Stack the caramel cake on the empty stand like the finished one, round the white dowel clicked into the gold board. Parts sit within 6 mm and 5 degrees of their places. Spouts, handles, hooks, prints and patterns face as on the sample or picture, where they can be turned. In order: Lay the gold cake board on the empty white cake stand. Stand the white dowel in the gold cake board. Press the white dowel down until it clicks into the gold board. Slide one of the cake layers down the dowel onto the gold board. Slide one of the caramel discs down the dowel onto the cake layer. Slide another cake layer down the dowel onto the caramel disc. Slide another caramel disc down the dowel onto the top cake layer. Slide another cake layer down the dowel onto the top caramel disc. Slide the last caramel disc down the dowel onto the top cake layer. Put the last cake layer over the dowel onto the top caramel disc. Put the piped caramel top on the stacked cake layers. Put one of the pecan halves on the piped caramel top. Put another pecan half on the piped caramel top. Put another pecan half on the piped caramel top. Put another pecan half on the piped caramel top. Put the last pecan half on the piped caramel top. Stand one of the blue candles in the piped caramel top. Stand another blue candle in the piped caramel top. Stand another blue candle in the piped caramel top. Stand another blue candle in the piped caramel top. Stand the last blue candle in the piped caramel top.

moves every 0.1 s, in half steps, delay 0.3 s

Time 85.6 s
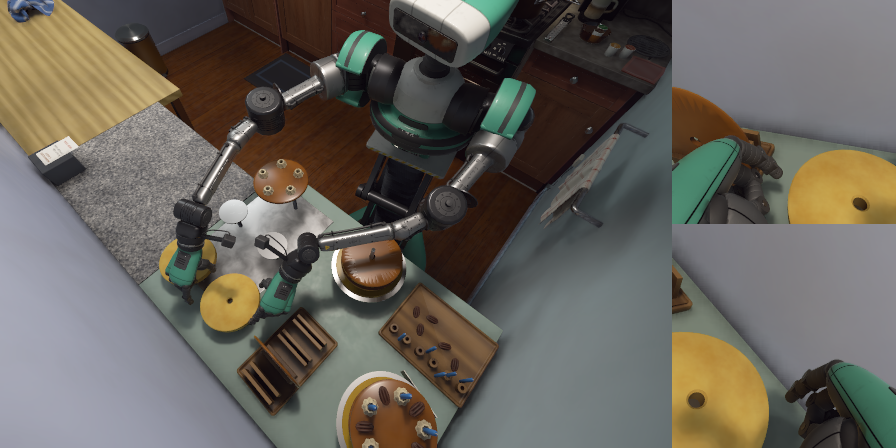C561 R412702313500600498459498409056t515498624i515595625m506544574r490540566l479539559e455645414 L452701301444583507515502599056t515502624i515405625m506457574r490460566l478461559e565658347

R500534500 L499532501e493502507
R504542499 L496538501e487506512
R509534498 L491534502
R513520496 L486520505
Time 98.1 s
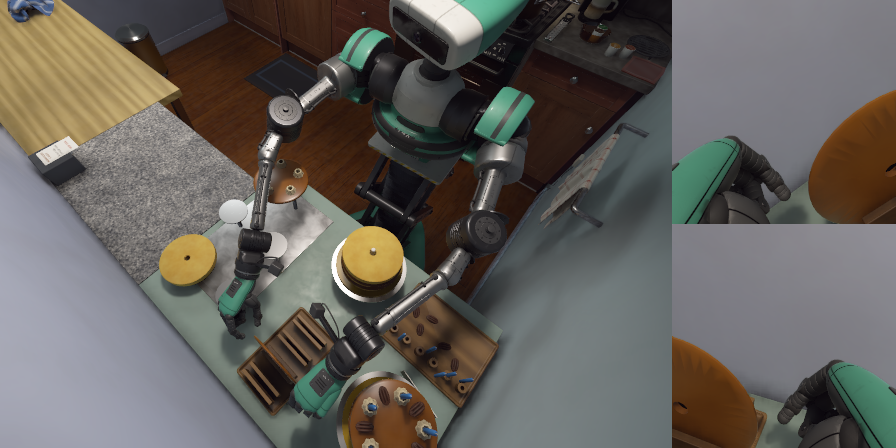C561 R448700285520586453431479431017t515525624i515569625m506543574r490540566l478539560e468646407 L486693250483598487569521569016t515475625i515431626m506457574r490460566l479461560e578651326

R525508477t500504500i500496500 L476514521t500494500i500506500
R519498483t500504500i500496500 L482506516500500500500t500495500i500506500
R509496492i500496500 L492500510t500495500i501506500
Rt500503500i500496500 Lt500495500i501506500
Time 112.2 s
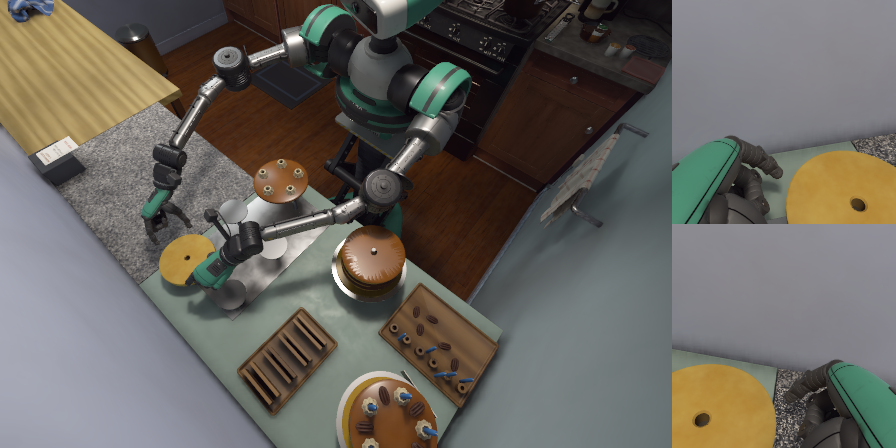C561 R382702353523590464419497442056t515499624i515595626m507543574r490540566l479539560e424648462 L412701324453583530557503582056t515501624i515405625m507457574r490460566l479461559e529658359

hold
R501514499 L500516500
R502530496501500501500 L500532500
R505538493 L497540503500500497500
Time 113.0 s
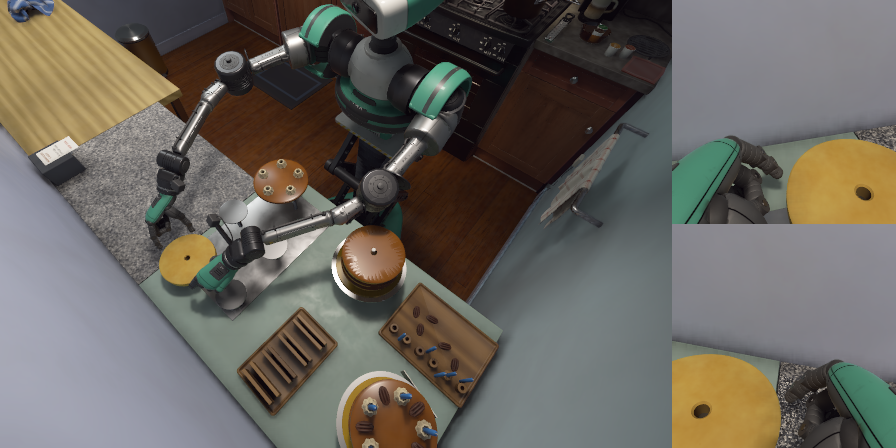C561 R383709352522591464419497442056t515499624i515595626m507543574r490540566l479539560e425651460 L411708324454583530557502582056t515501624i515405625m507457574r490460566l479461559e526660362

R512498489 L489498512
R510500491i501499500
Li502503501
R507500493t502499500 Lt502500501
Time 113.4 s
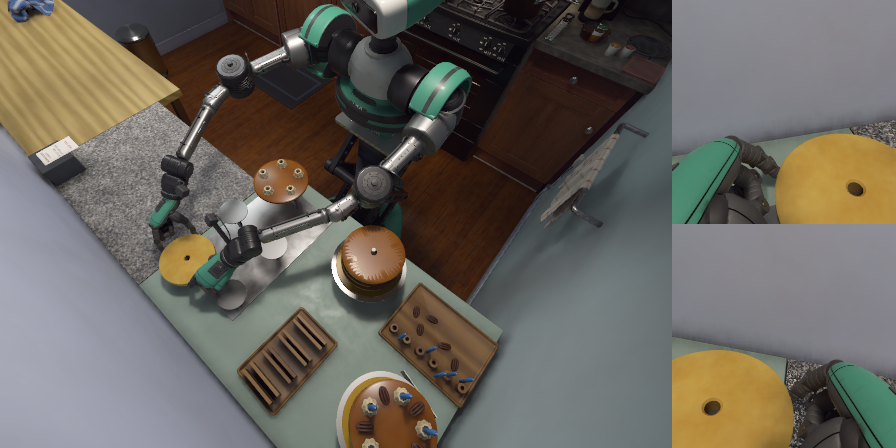C561 R384710350522591464419497442056t514499624i514597625m507543574r490540566l479539560e426651458 L409709326454584529557502582057t514501624i513403625m507457574r490460566l479461559e524660364

Ri503497501 Li503504501
R509498495 Lt503500501
R509492495t503499501 L495492507t503500500i504505501
R512482495i504496501 L498482507501502501500t502500500i503503501r500500499
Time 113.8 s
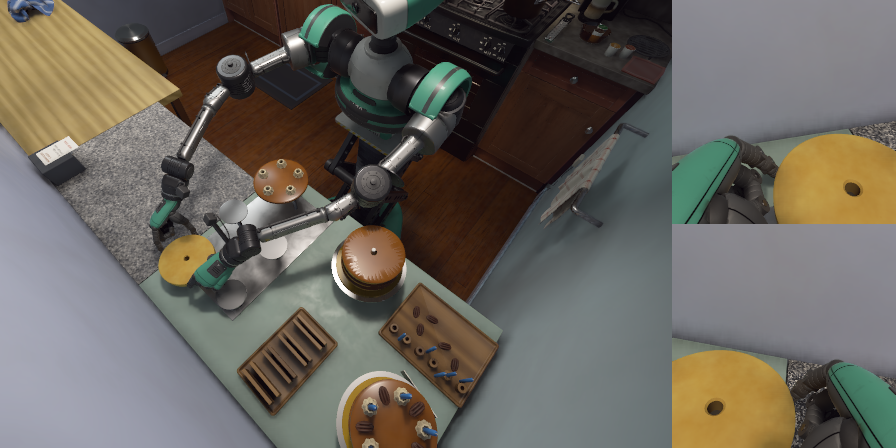C561 R384710349522591464418497442056t513499624i513597625m507543574r490540566l479539560e426651458 L409709326454584529556502583057t514501625i513403625m507457574r490460566l479461559e524660365

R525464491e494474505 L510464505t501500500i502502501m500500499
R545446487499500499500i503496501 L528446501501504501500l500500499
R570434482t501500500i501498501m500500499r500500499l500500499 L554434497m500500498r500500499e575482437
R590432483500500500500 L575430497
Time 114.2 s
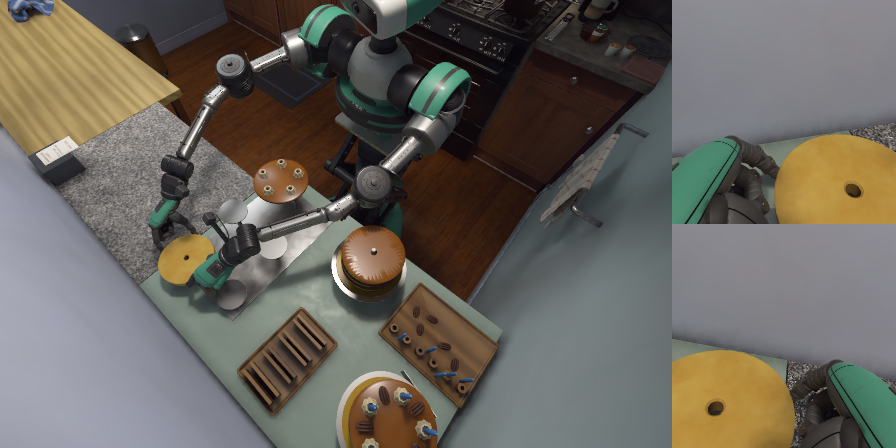C561 R385707349522591464418497443057t514498625i514596625m507543574r490540566l479539560e425649459 L410707326454584530556502583057t513502625i514403625m507457574r490460566l479461559e526660362

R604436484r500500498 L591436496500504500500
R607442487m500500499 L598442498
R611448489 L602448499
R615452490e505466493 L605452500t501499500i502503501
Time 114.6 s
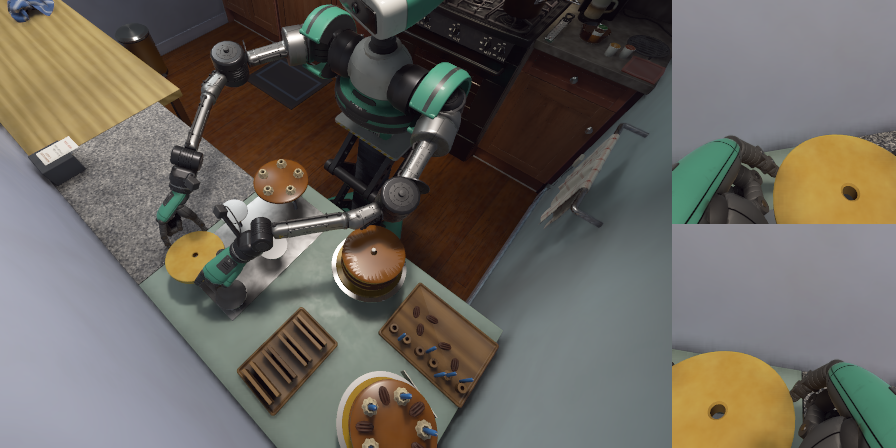C561 R401694346521591464417497444059t513496625i513598625m507543573r490540565l478539559e423641462 L424694324454584530557502582059t513503624i513402625m507457572r490460565l478461558e544657350

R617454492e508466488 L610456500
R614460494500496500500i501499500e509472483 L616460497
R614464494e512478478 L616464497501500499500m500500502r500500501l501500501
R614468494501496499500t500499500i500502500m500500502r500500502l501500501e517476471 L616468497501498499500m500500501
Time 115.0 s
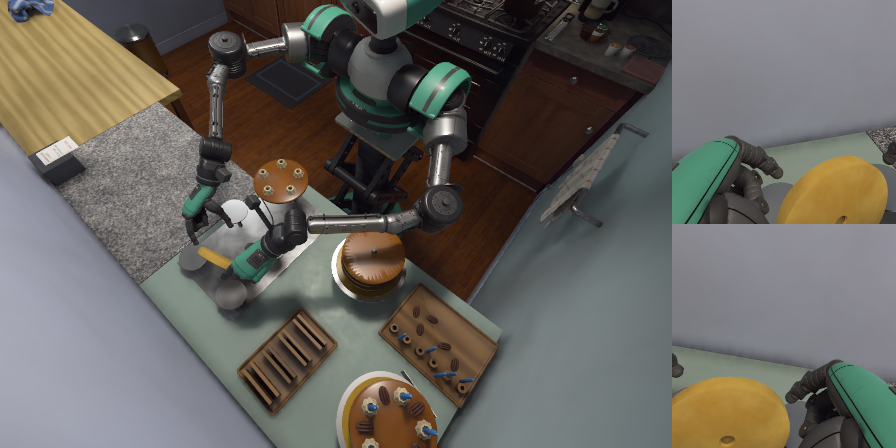C561 R424684344521591464418497444057t515497625i515594626m507543573r490540564l478539559e424634461 L446684323454583530557503582056t515502625i515405626m507457572r490460565l478461558e566654344

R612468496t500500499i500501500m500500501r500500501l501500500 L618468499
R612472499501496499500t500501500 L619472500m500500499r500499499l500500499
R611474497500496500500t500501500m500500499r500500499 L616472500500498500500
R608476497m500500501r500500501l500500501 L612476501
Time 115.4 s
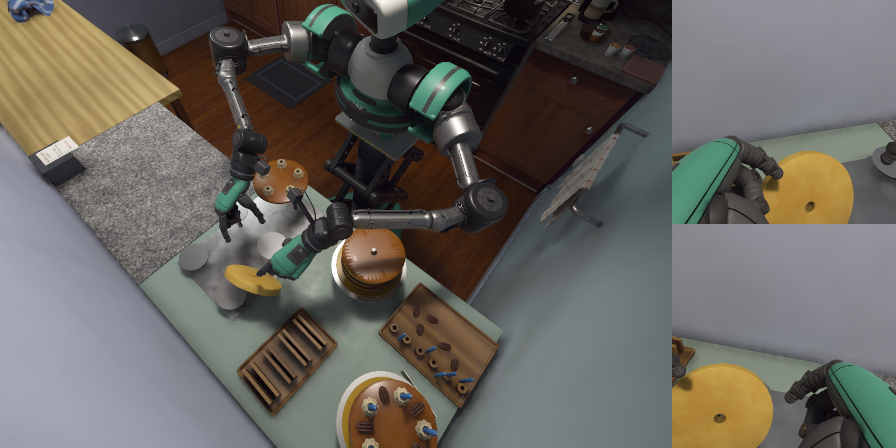C561 R447678343522591464419497442057t515497625i515595626m507543574r490540566l479539559e427630455 L469678323453583529556502583056t515502625i515405626m507457573r490460566l479461559e589650345

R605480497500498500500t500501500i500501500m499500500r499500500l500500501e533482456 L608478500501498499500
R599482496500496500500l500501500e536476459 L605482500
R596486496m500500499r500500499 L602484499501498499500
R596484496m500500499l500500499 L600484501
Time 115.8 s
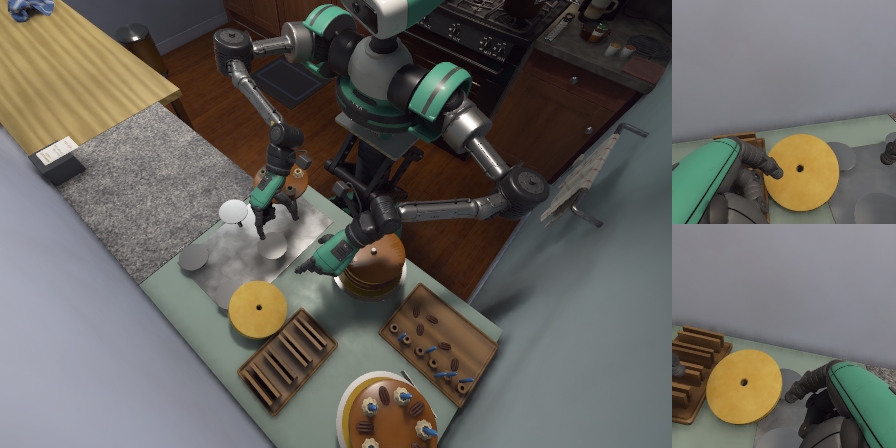C561 R470673343523591464420497440056t515498625i515595626m506543574r490540566l479539560e433626447 L492673323452583528555503584056t515502625i515405626m507457573r490459564l479461558e610645353

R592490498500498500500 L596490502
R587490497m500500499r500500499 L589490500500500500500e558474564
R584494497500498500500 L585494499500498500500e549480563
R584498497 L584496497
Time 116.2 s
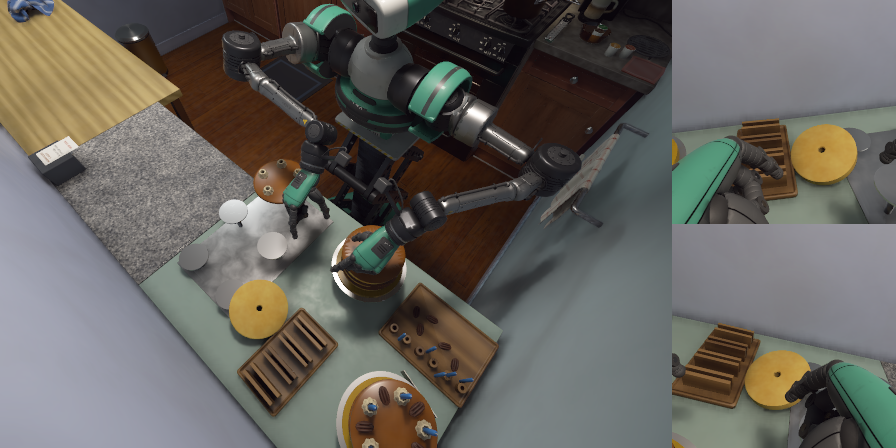C561 R490670342523591465421497439056t515499625i515596626m506543573r490540565l479539559e442623438 L513670323452583528554503584056t515502625i515405626m507457573r490459564l479461558e626637366

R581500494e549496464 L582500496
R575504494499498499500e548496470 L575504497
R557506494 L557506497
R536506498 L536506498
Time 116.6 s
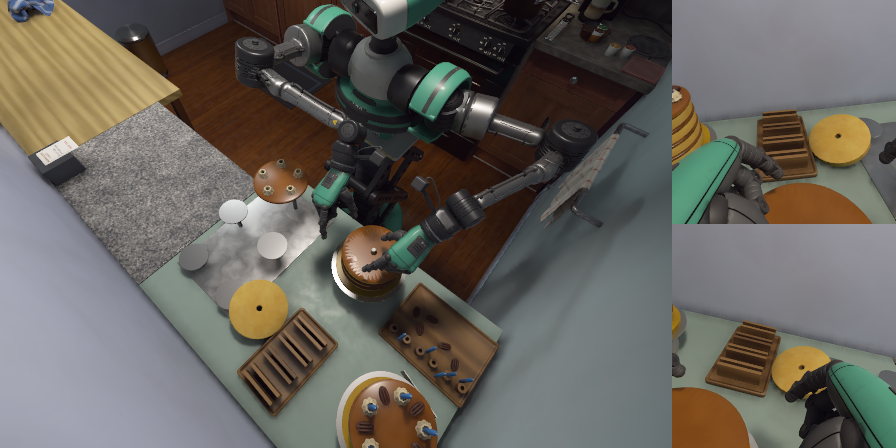C561 R507669341524591465421497438056t515499625i515596626m506543572r490540564l479539558e452623431 L530669323452583527553503585056t515502625i515405626m507457573r490459564l479461558e636633379

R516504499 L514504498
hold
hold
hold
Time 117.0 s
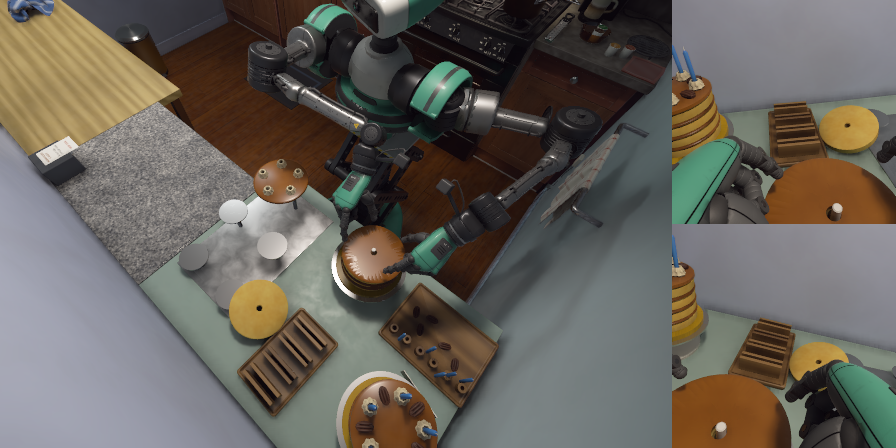C561 R516670341524590465422497438056t515499625i515596626m506543572r490540564l479539558e458623427 L539670322452583527553503585056t515502625i515405626m507457573r490459564l479461558e639632385

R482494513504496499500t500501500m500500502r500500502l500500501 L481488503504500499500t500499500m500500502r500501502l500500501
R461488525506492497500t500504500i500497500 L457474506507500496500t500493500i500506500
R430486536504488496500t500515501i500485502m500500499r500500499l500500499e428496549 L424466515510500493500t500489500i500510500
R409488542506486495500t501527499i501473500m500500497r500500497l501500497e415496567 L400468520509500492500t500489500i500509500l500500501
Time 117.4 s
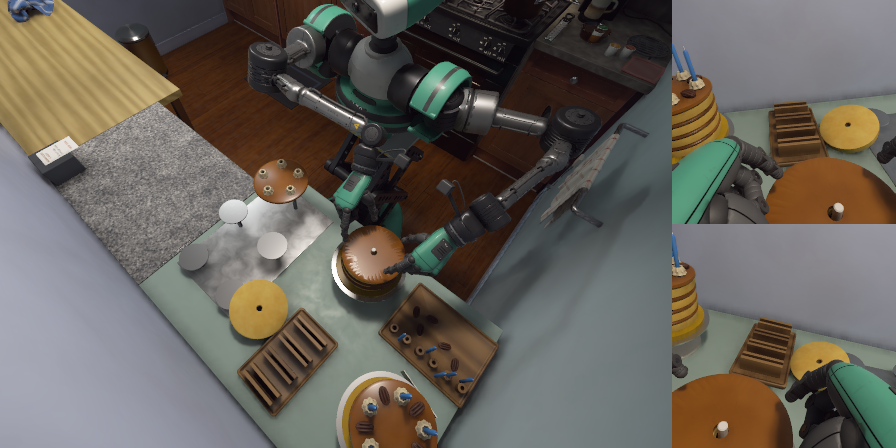C561 R515670341525591466423498437055t515499625i515596626m506543573r490540565l478539559e457623428 L538670322452583528553502585055t515501625i515405626m507457573r490460565l479461558e638632384

R397492544507488496500t500498499i500503499m500500501r500500501l501500501 L388474528509500492500t500490500i500509500
R395496541506488497500t500487499r500500502 L387482533509500492500t500500499i500499500
R395500536504490499500l500500502 L388488537507498493500t501490499i501510499m500500498r500499498l500500499
R392502533506492500500i500505499e442510579 L389494538506498492500t500501500i500501499m499500500r500499500l501500500
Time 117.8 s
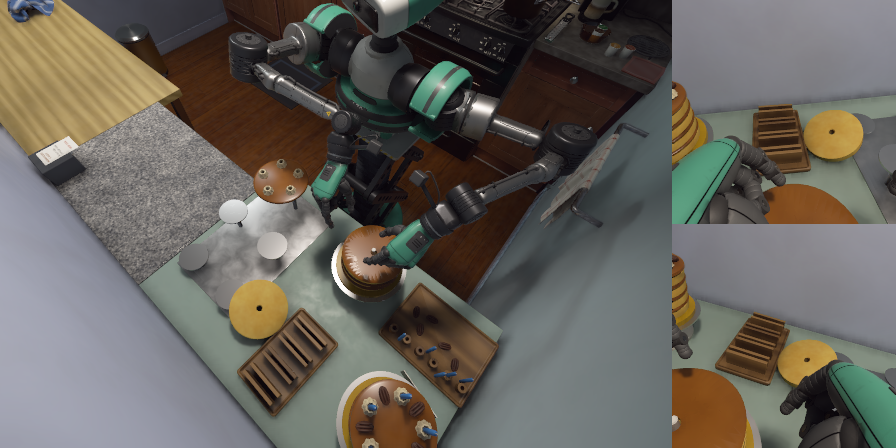C561 R498668350530591472428502431028t516518625i515577627m506543572r490540564l479539558e441622440 L519664326456583534553493585038t515489625i515416626m507457574r490460566l479461560e629635369

R392506533506492500500e451510577 L388500540505496493500t500496500i500503499e394532431
R395508530506492500500e459516574 L392504539505496493500t500496500i500505500m500500501e391522442
R414506524503494500500e472512558 L410504535t501484498i501517498m500500498r500500498l500500498
R437506517503496500500 L436506525503498497500t500499500i500502500m501500500r500501500l499500500
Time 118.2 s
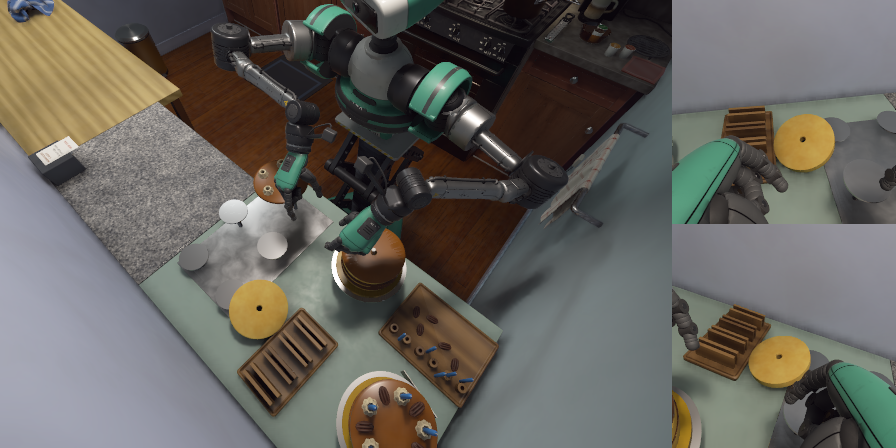C561 R476669357532592477433505426053t515500624i515593625m506543574r490540566l479539560e428626457 L496662334461584538551486585032t515486624i515420625m506457574r490459566l479461560e609643352

R468502510 L468502513i499495500
Lt499508501m500500501l500500501
L503500500500500500500
hold
